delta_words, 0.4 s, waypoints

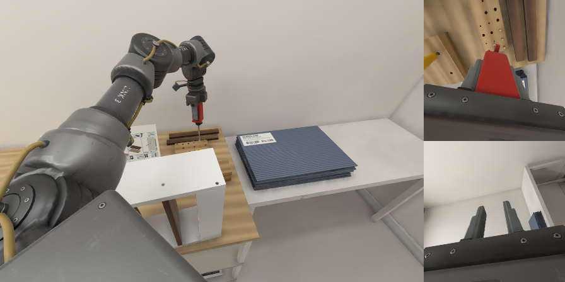R 603 375 -302, 73 0 69, 0 100 0, 32. L -65 461 694, 2 100 0, 33 -1 95, 42. Base. Head 38 42. Camera 696, 0 67 74, 100 0 0

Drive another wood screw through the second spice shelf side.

R near 1 L right 16 up 35 near 21 tipnear 1 cw 6 tipright 3 close 10
